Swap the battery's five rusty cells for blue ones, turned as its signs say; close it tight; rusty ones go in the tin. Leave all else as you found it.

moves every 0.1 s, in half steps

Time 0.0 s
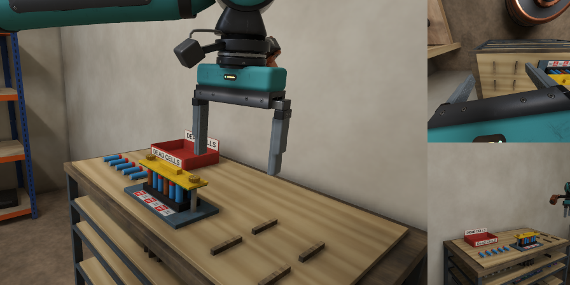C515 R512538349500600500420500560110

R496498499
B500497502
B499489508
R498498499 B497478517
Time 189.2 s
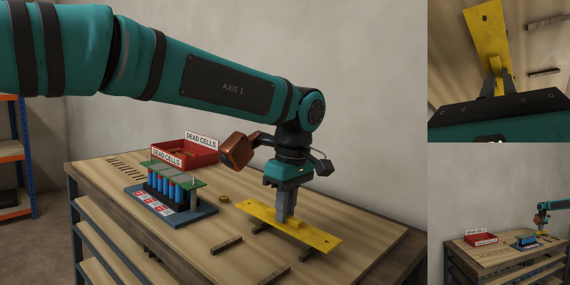C515 R543580393500600500424500435017

R380382572
R361412583
R352444586
R349472589
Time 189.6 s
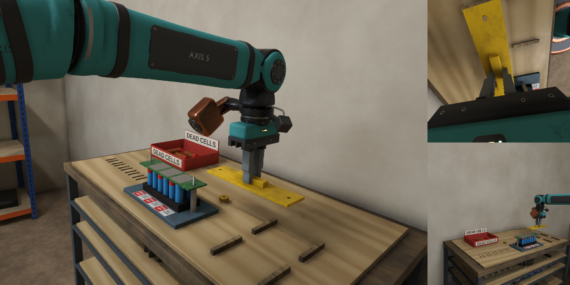C515 R524565404501600499424500435017

R349488589
R346494591
R349498589
R351500588
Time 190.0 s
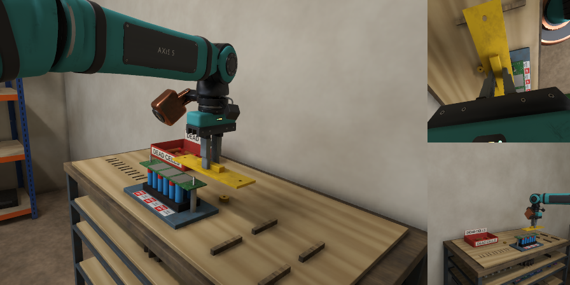C515 R501564418501600499424500435017

R359500584
R382500570
R408500553
R442500532
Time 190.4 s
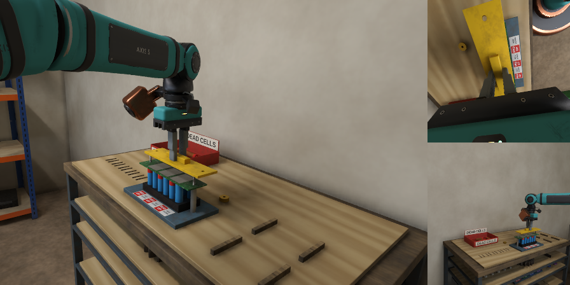C515 R483564430501600499424500434017

hold
hold
hold
hold
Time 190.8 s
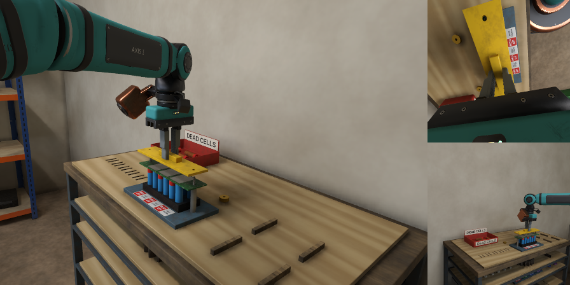C515 R479564432500600500424500434017

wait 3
R501498498
hold
hold
R501500496
R501502496
R501506496
R501510498
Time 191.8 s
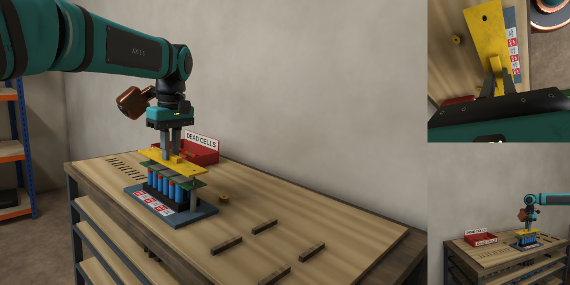C515 R479565432500600500424500434017

R501512498
R499512497
R499512497
R499512497
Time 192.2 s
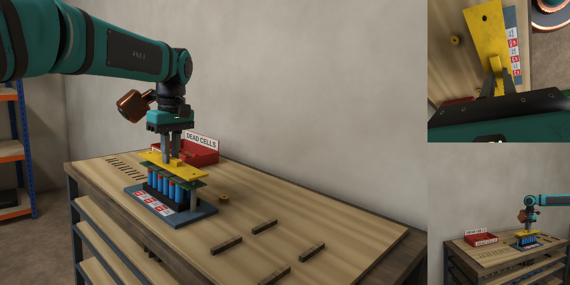C515 R479567432500600500424500434017

R501512498
R501512498
R501512498
R499512497
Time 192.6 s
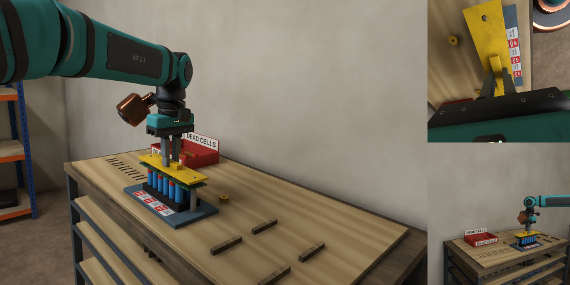C515 R479569432500600500424500434017

R499512497
R499512497
hold
R500504500
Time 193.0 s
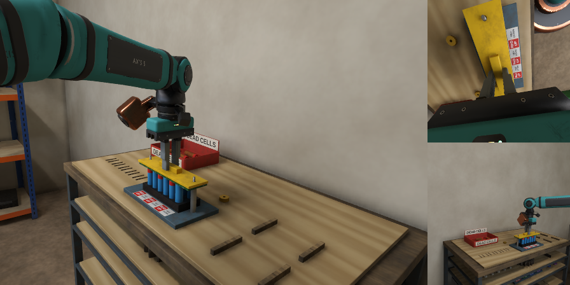C515 R479571432500600500424500434017

hold
hold
R499498497
hold
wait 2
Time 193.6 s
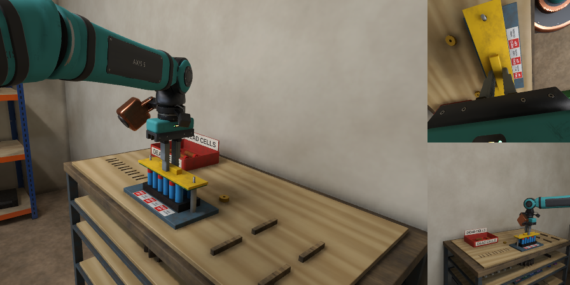C515 R479572432500600500424500434017

R501498498500500500519
hold
hold
hold
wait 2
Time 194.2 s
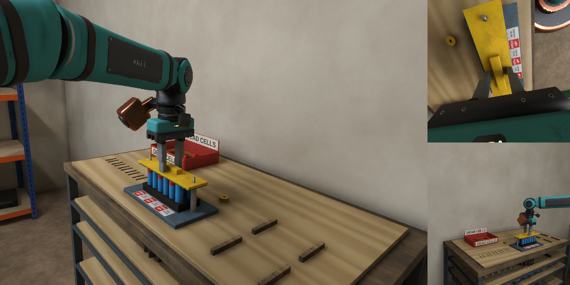C515 R479572432500600500424500434036

R498474499
R500452500
R507432511
R521434525500498500500
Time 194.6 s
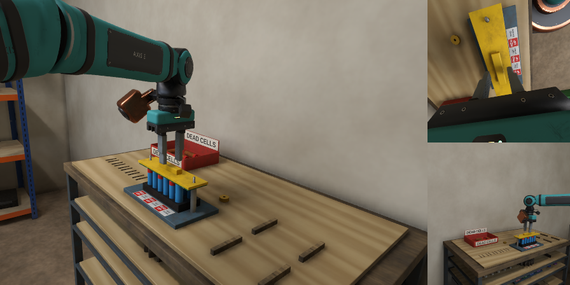C515 R480565432500600500424500434036

R559472560500494500500
R601522581500490500503
R644582563500486500500
R666620518500486500500
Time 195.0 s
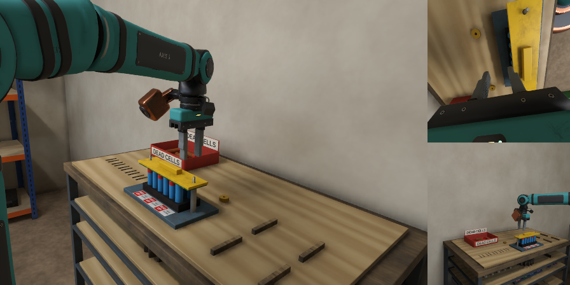C515 R495569443500600500428500431039

R657624465500486500500
R629606435501488498500
R581570439
R544538459501496498500
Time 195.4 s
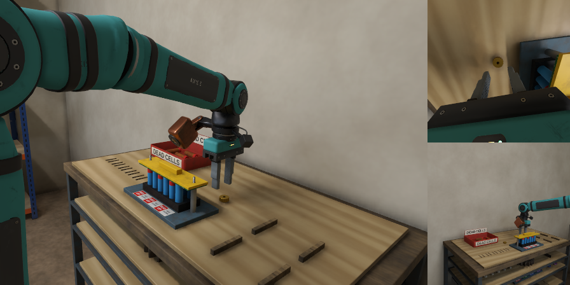C515 R514585436499600500432500427039

hold
hold
hold
hold
R497512497
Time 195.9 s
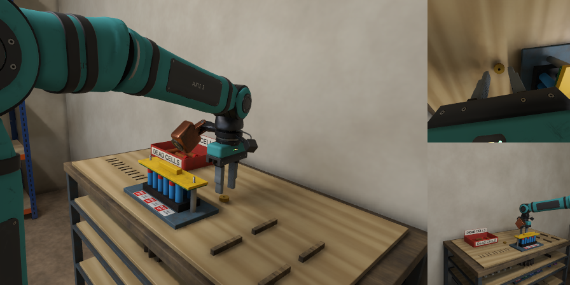C515 R515586434500600500432500426039

R497526497
R499540497
R498544499
R498532499
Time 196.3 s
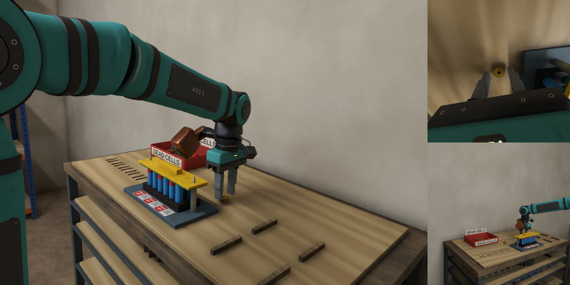C515 R515591434500600500432500426039

hold
R499506497
hold
R499500497500500500475
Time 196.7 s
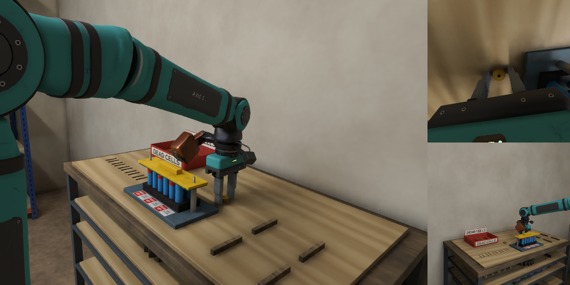C515 R515593434500600500432500426039

hold
hold
hold
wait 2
R497478497500498500500
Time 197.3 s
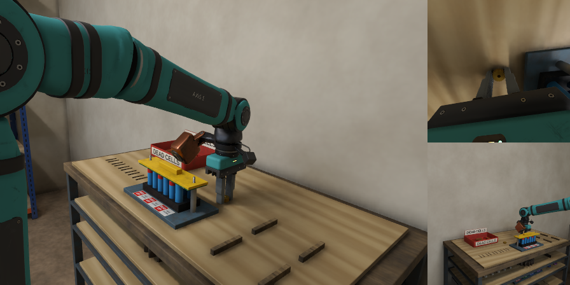C515 R515594434500600500432500426025

R495454496500492500500
R487414488500474500500
R478380476500450500500
R466358462501424498500
